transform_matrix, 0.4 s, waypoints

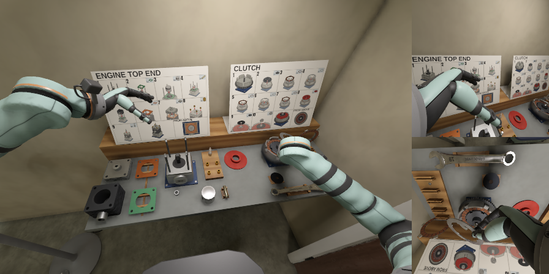R 472 -408 980, 71 -68 -15, 6 28 -96, 0, tips 14 36 105, 15 45 106, 5 38 53. L 479 88 1195, 6 -78 -62, -100 -4 -4, 81, tips 13 10 103, 18 -89 104, 3 -89 105. Base. Camera 105 -12 1447, 69 -11 -71, -14 -99 1
right matrix: -0.697 0.063 0.714 0.472 -0.676 0.275 -0.684 -0.408 -0.239 -0.959 -0.150 0.980; gripper: 0.000; thumb: 0.014 0.036 0.105; index: 0.015 0.045 0.106; middle: 0.005 0.038 0.053
left matrix: -0.011 -0.998 0.057 0.479 -0.626 -0.038 -0.779 0.088 0.780 -0.045 -0.624 1.195; gripper: 0.081; thumb: 0.013 0.010 0.103; index: 0.018 -0.089 0.104; middle: 0.003 -0.089 0.105
base: 0.000 0.000 0.000

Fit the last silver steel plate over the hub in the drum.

right matrix: -0.497 0.071 0.865 0.475 -0.856 0.127 -0.502 -0.398 -0.146 -0.989 -0.003 0.954; thumb: 0.016 0.047 0.100; index: 0.015 0.033 0.101
left matrix: -0.011 -0.998 0.057 0.479 -0.626 -0.038 -0.779 0.088 0.780 -0.044 -0.625 1.195
